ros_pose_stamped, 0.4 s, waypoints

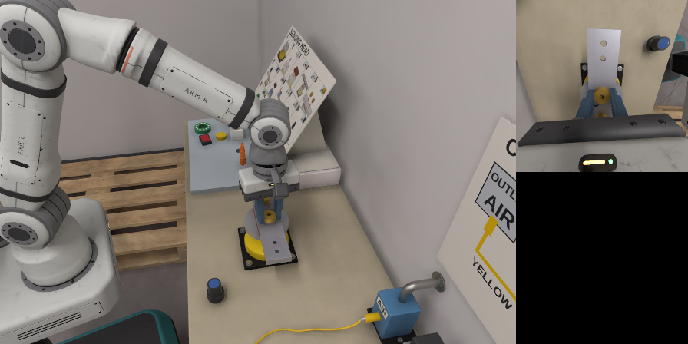R 508 -202 119, 0 0 -100, -99 14 0, 27. Camera 267 -688 673, 32 71 -63, 91 -42 -2
pose: {position: {x: 0.5078, y: -0.2016, z: 0.1191}, orientation: {x: -0.656, y: 0.755, z: 0.000, w: 0.002}}
gripper: {position: 0.0266}

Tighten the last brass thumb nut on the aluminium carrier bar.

pose: {position: {x: 0.5070, y: -0.2020, z: 0.1189}, orientation: {x: -0.262, y: 0.965, z: -0.001, w: 0.002}}
gripper: {position: 0.0004}
